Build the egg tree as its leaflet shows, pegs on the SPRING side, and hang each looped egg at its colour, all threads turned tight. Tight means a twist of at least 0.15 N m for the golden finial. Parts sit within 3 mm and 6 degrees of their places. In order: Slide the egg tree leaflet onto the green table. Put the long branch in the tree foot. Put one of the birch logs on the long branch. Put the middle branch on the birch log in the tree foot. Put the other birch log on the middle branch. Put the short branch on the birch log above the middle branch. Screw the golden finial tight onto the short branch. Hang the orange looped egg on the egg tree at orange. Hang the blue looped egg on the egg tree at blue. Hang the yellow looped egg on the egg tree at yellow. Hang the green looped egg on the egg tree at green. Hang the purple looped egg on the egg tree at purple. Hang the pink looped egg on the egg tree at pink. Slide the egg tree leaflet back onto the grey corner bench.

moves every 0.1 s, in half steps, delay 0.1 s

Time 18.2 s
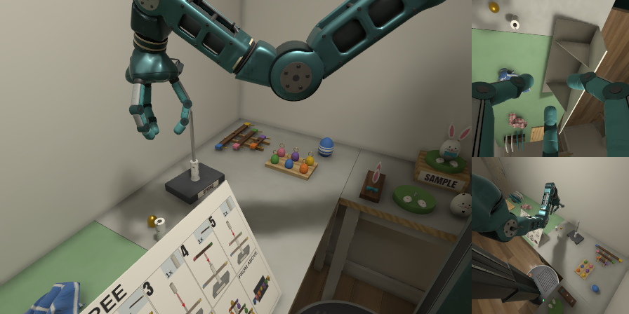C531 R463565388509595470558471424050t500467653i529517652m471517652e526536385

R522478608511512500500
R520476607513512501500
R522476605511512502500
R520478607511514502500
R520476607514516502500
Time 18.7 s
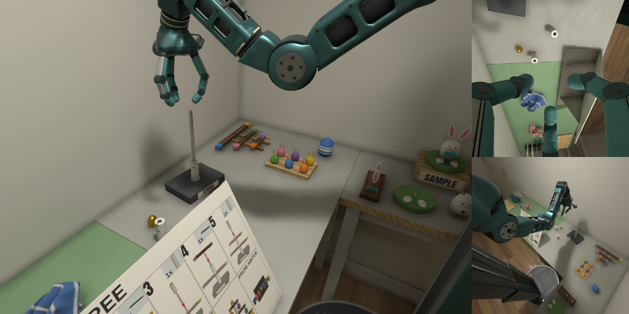C531 R468559414505597478550479416050t500467653i529517652m471517652e527535394

R520476607514516502500
R518476607514516502500
R519476608514516502500
R518474607513516504500
R519476606513516504500
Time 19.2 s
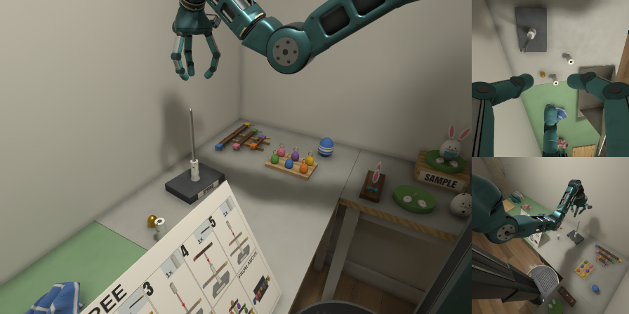C531 R473552446500600491536491407050t500467653i529517652m471517652e528529409

R520474607513518504500
R520474607513518504500
R519474606513518504500
R519476606514518505500
R520474607514518505500
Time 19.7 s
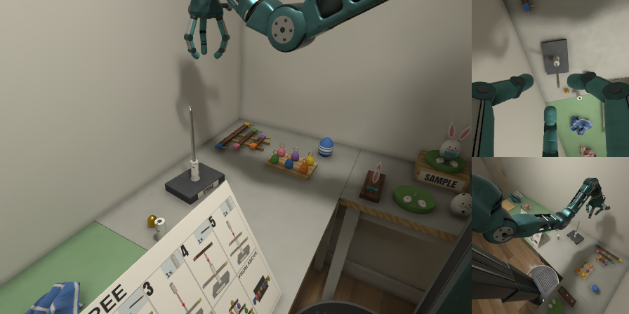C531 R478546472496600501522502402050t500467653i529517652m471517652e529521420

R520474607513518507500
R519474606513518509500
R519476603512518511500
R519478594512516511500
R515484572509512508500
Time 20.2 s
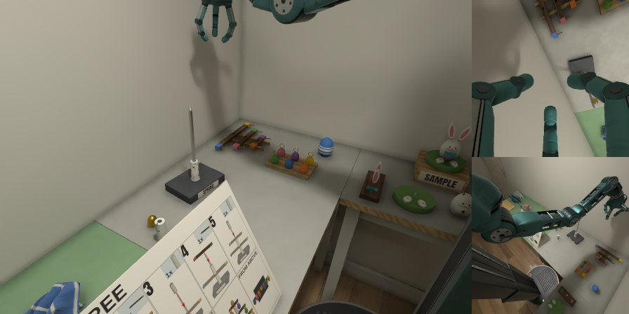C531 R483539501491599513505513401050t500467653i529517652m471517652e532509432

R510490548506508508500
R504494523
R500498506501502501500
R499500499
hold
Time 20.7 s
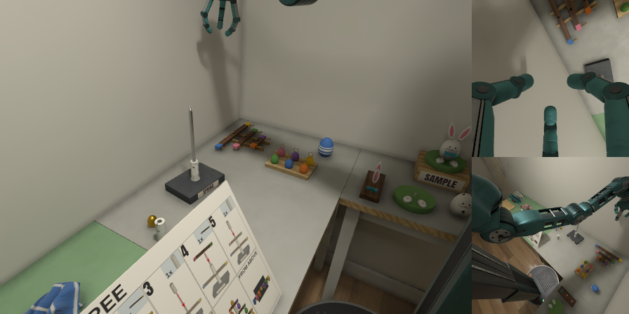C531 R485537513486597518497517402050t500467653i529517652m471517652e534502437

hold
R500502500
R500510500e500512500
R500516500e501518499
R500522500e500524500
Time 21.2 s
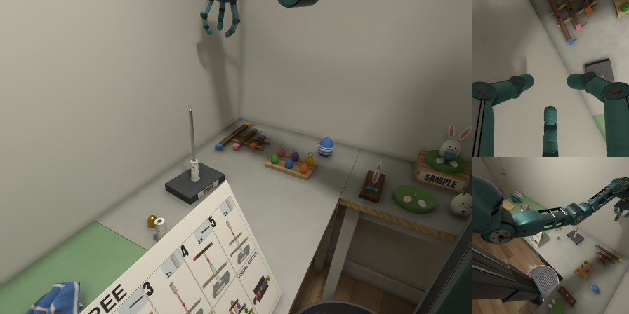C531 R485539513486597518497518402050t500467653i529517652m471517652e534504437

R500528500e500530500
R500536500e500538500
R500540500e500542500
R500546500e500546500
R500552500e501550499
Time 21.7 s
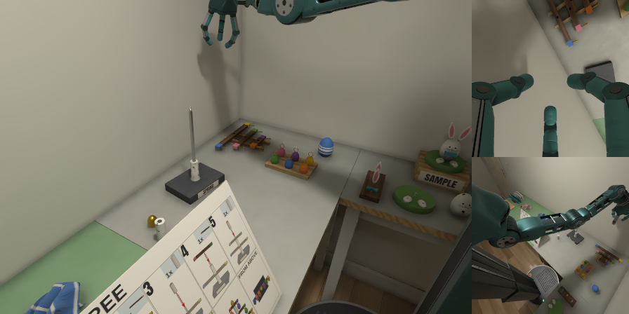C531 R485549513486597518497518402050t500467653i529517652m471517652e534514437

R500558500e501552499
R500556500e501552499
R500550500e501548499
R500544500e500546500
R500542500e500544500
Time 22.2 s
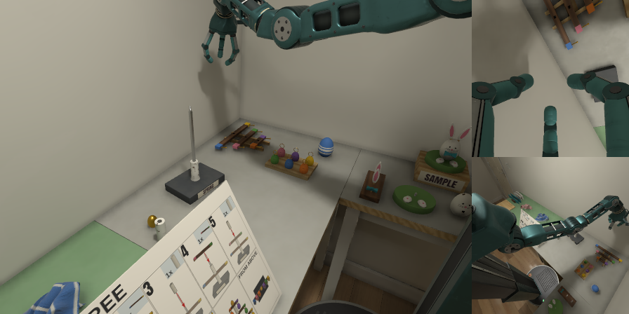C531 R485562513486597518497518402050t500467653i529517652m471517652e534525437

R500546500e500546500
R500546500e500548500
R500546500e500548500
R500544500e500546500
R500546500e500546500
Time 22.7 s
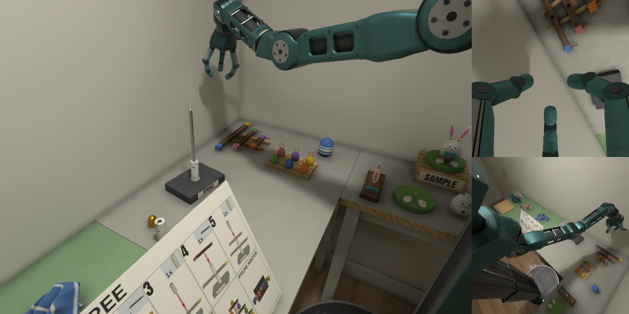C531 R485575513486597518497518402050t500467653i529517652m471517652e534540437

R500546500e500548500
R500544500e500546500
R500544500e500546500
R500546500e500548500
R500548500e501548499
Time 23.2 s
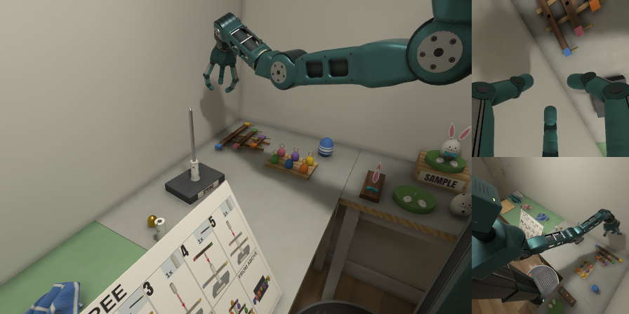C531 R485587513486597518497518402050t500467653i529517652m471517652e534550437

R500548500e501548499
R500544500e500546500
R500544500e500546500
R500544500e500546500
R500544500e500546500
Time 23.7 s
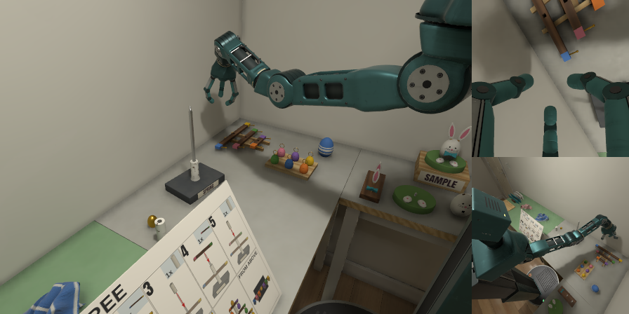C531 R485600513486597518497518402050t500467653i529517652m471517652e534565437

R500546500e501548499
R500546500e500548500
R500548500e501548499
R500544500e500546500
R500548500e500548500
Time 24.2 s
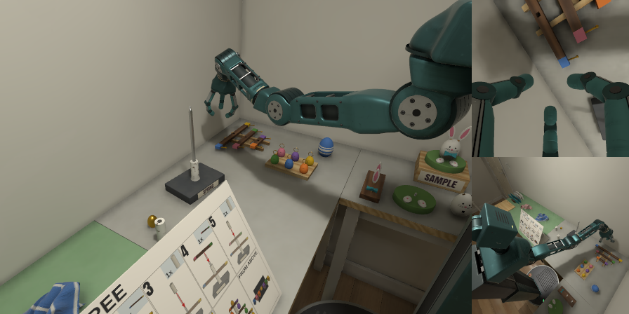C531 R485612513486597518497518402050t500467653i529517652m471517652e534575437

R500546500e500548500
R500546500e500548500
R500544500e500546500
R500546500e500546500
R500544500e500546500
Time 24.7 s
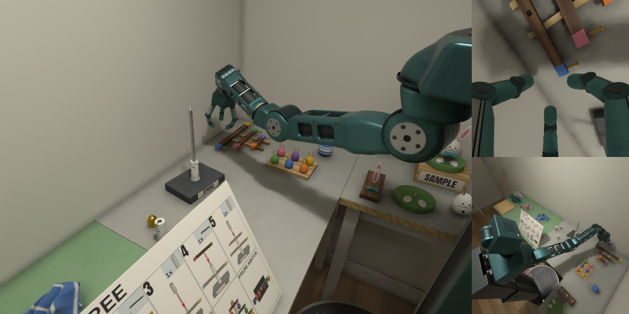C531 R485624513486597518497518402050t500467653i529517652m471517652e534587437

R500542500e500546500
R500536500e500544500
R500530500e500536500
R500524500e500528500
R499518499
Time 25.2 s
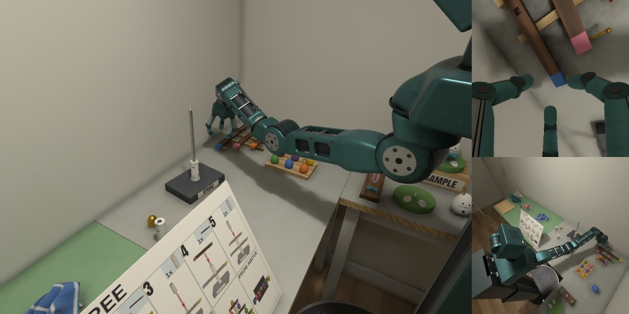C531 R485634513486597518497518402050t500467653i529517652m471517652e534600437

R499512499
hold
hold
hold
R499516504
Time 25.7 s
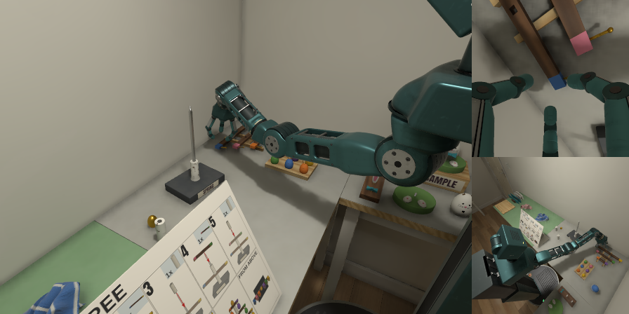C531 R485636513486597518497518402050t500467653i529517652m471517652e534601437

R497532509
R496540510
R496538510
R496534507
R497528506
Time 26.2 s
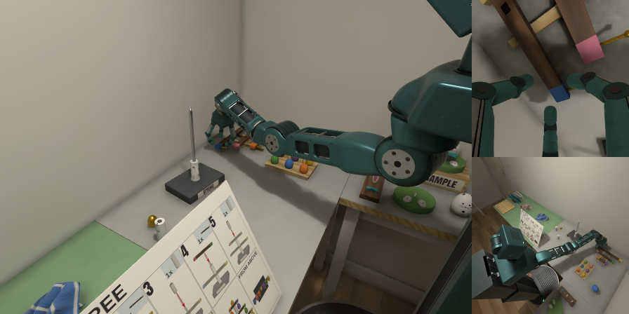C531 R484645515487598518497517402050t500467653i529517652m471517652e534600438

hold
R499504501
hold
hold
Rt500503501i498499501m502499501
hold
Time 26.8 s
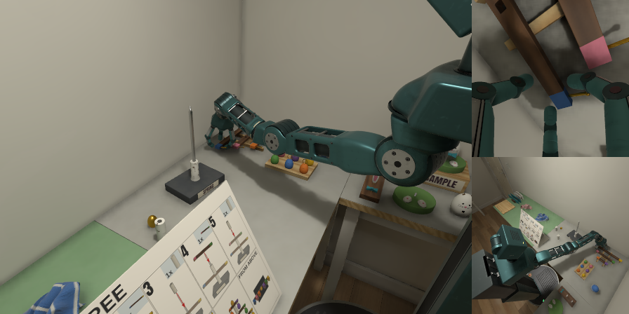C531 R484647516486597518497518402049t500467653i529517652m471517652e534599438

Rt500504501i498499501m502499501
Rt500505500i497498500m502499501
Rt500506500i496498500m503498501
Rt500506499i496498500m503498500
Rt500505499i496498500m504498500
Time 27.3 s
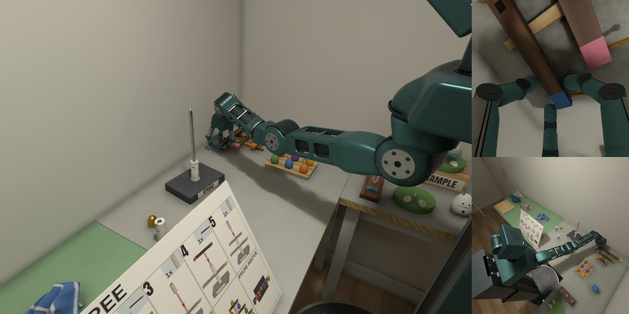C531 R484647516486597518497518402040t500474653i525514653m474515654e534599438

Ri496498499m505497499
hold
Rt500503500i495497499m504497499
Rt500504499m504497499
Rt500505499
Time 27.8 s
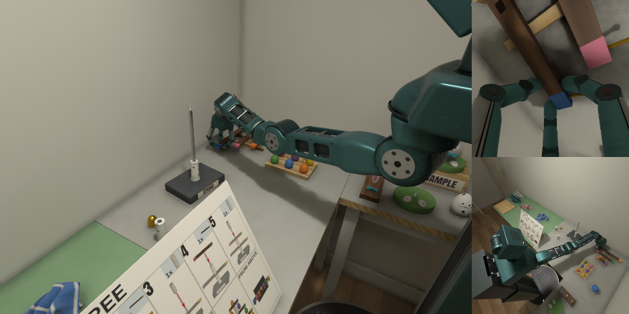C531 R484647516486597518497518402031t500477653i522513653m480512653e534599438

R500498500t500505498i495497498m504498499
R500484500t500505498i494497498m504498499
R500470500m504498499
R500464500
R501468499
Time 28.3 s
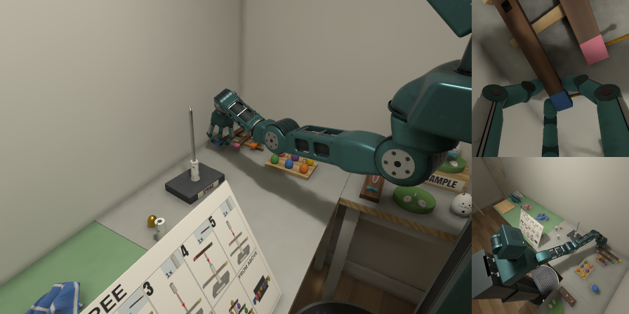C531 R484643516486597518497518402026t500481652i522513653m483510652e533598438

R500480500
hold
hold
hold
R507500487498494496500
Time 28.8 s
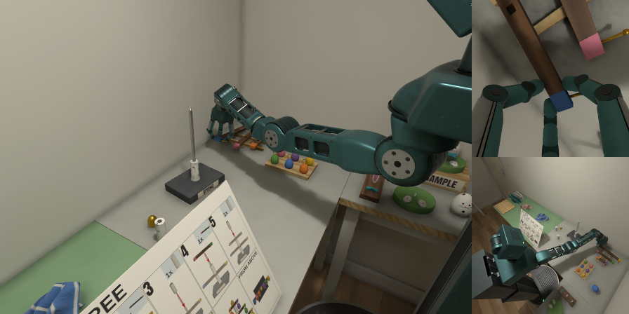C531 R484639516486597518497518402026t500481652i522513654m484509652e533597438

R515500473495488490500
R517502467494484486500
R516504468494484486500
R512512476495488490500
R508518483496492493500
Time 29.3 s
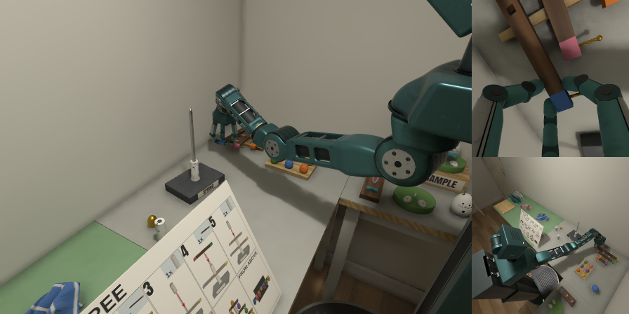C531 R488641508494599513511513401026t500481652i522513654m484509652e534605436

R507522490497496494500
R503524494
R503524497499498499500
R501522499
hold
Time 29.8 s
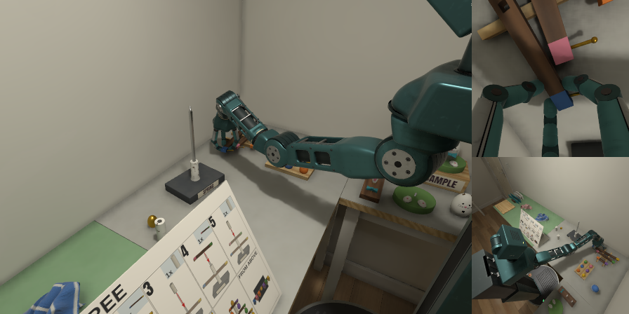C531 R489647507497599511514511402025t500482651i522513654m484509653e535608435

R500504500
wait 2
Rt500497499i503502500m497501500
hold
Rt500497499
Rt500496499i503502499m497501499
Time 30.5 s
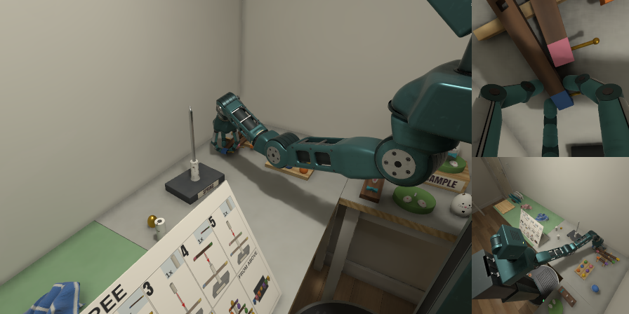C531 R489647507497599511514511402029t500480651i524514654m482510652e535608435

Rt500495500m497501499
Rt500493501i503502499
Rt500491502m497502500
Rm496502501
Rm496502501
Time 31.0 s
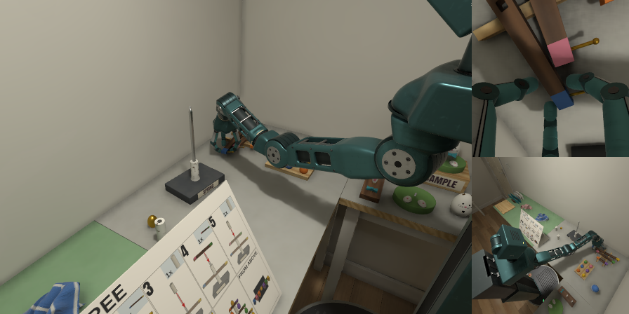C531 R489647507497599511514511402041t500470651i528516653m479512652e535608435

Rt500498501m496502501
Rm496502500
Rm496502500
Rt500499500m496502500
hold
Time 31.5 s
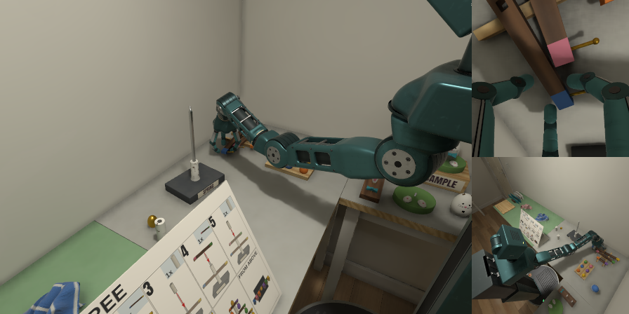C531 R489647507497599511514511402048t500467653i529516653m473516652e535608435

hold
R504502504496500502500
R509502511492498503500
R512500517489498503500
R512500514490500502500
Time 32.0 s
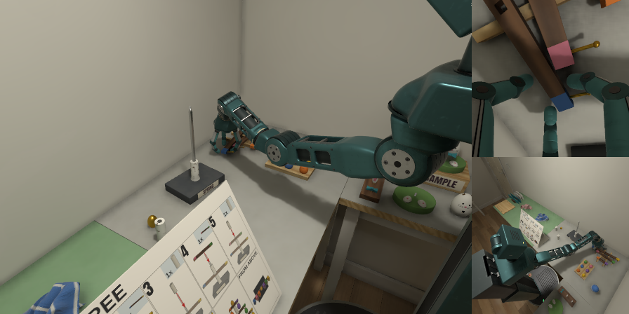C531 R490648508496600508514508401050t500466652i529516653m471517653e536606436

R507500507493500502500
R501500501
hold
hold
Rt500510500i491495500m509495500
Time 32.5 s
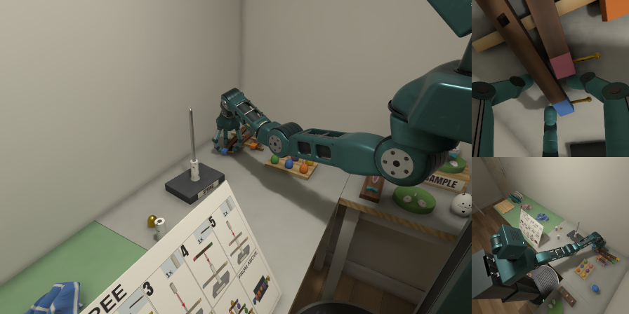C531 R491648509494600502514503401050t500466652i529516653m471517653e537602439

Ri492495501
Ri492495501
Ri492495500
Ri491495499
Rt500502500i488493497
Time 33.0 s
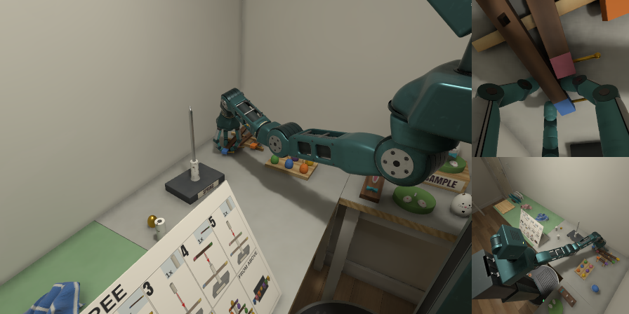C531 R491648509495600502514503401032t500475653i520512654m479512653e537602439

Rt500503499i487492495
Rt500504499i485491493m502499499
Rt500505499i485491493m503498499
Rt500506499m504497498
hold
hold
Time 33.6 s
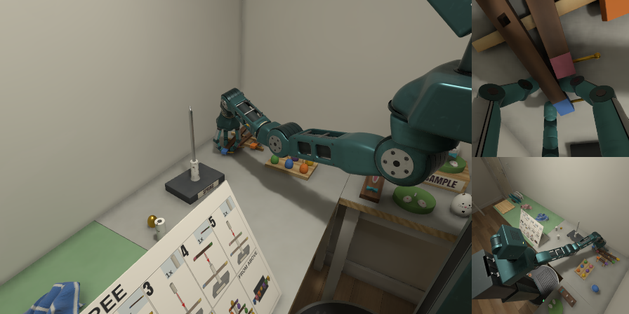C531 R491648509495600502514503401030t500476653i519511655m479512653e537602439

R500484500
R500470500
R500462500
R501468499
R500480500
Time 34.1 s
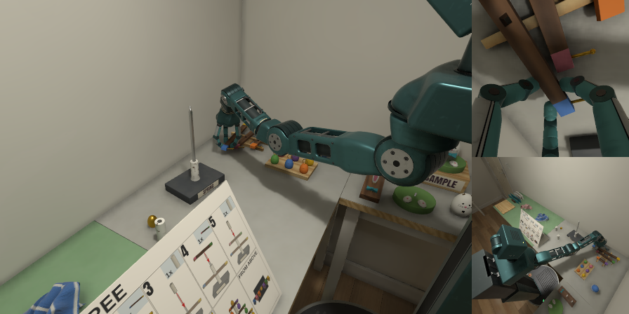C531 R491643509495600502514503401030t500476654i519511655m479512652e536600440

hold
hold
hold
R500498500
R500492500
R500480500e500484500
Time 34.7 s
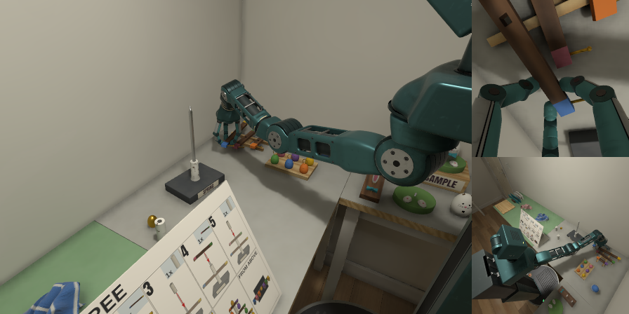C531 R491640509494600502514503401030t500476654i519511655m479512652e536599440

R500466500e499468499
R500452500e499456499
R500448500e500454500
R500452500e500458500
R500458500e499462499
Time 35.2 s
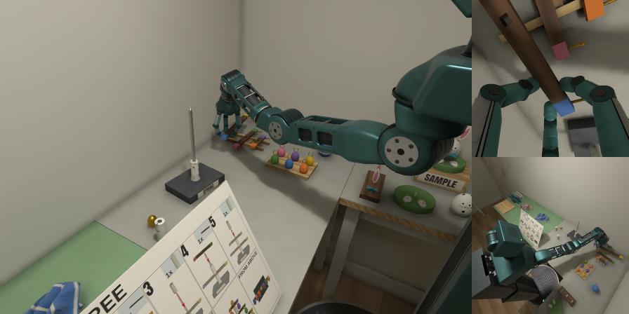C531 R491629509494600502514503401030t500476654i519511655m479512652e536588440

R500466500e499466499
R500468500e499466499
R501464499e499466499
R500462500e499464499
R500466500e499466499
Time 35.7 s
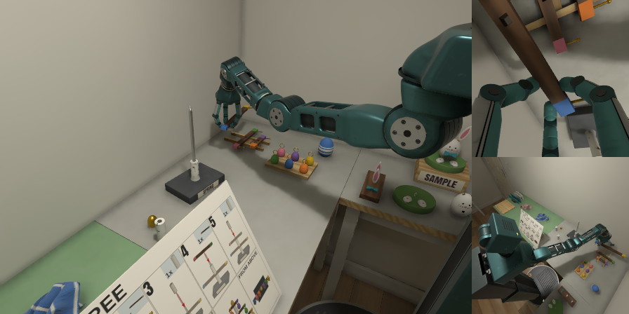C531 R491620509495600502514503401030t500476654i519511655m479512652e536580440

R500466500e499466499
R500464500e499466499
R500466500e499466499
R500468500e500466497
R500468500e500466497
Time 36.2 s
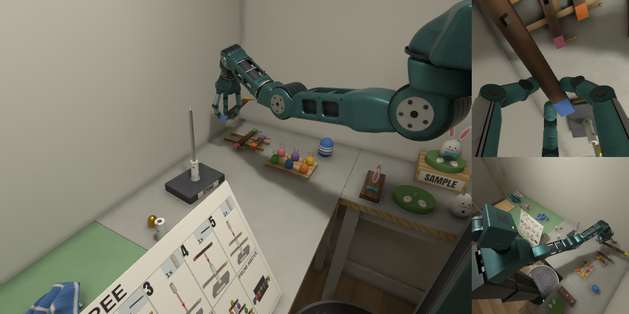C531 R491611509494600502514503401030t500476654i519511655m479512652e536571440

R500474500e500470497
R500486500e500482497
hold
hold
hold
